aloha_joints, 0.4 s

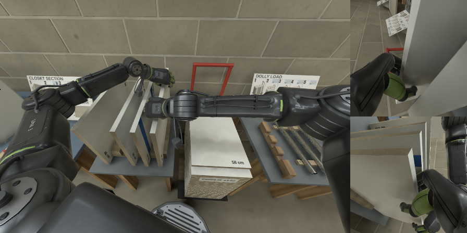R joints 101 1 -97 103 53 -41 2, 410 222 280, 66 21 -72, -30 95 0, 33, tips 15 23 124, 21 70 125, 4 71 125, -13 72 122, -27 74 109. L joints 81 59 -74 90 86 -43 -58, 629 292 281, 66 20 -73, -30 96 -1, 34, tips 15 -23 124, 21 -71 125, 4 -71 125, -12 -72 122, -27 -74 110. Torso joints 362. Base. Head 21 46. Camera 99 31 632, 65 24 -72, 35 -94 0
[1.409, 1.036, -1.295, 1.578, 1.498, -0.751, -1.013, 0.35, 0.015, -0.023, 0.124, 0.021, -0.071, 0.125, 0.004, -0.071, 0.125, -0.012, -0.072, 0.122, -0.027, -0.074, 0.110, 1.758, 0.019, -1.700, 1.795, 0.922, -0.721, 0.039, 0.35, 0.015, 0.023, 0.124, 0.021, 0.070, 0.125, 0.004, 0.071, 0.125, -0.013, 0.072, 0.122, -0.027, 0.074, 0.109, 0.362, 0.000, 0.000, 0.000, 0.361, 0.799]

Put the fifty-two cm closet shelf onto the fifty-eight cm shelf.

[1.409, 1.035, -1.295, 1.576, 1.500, -0.751, -1.015, 0.30, 0.015, -0.027, 0.125, 0.021, -0.066, 0.125, 0.004, -0.067, 0.126, -0.012, -0.067, 0.122, -0.027, -0.071, 0.110, 1.759, 0.019, -1.700, 1.794, 0.924, -0.721, 0.037, 0.29, 0.015, 0.028, 0.125, 0.021, 0.067, 0.125, 0.004, 0.067, 0.125, -0.013, 0.067, 0.122, -0.027, 0.069, 0.109, 0.362, 0.000, 0.000, 0.000, 0.360, 0.799]
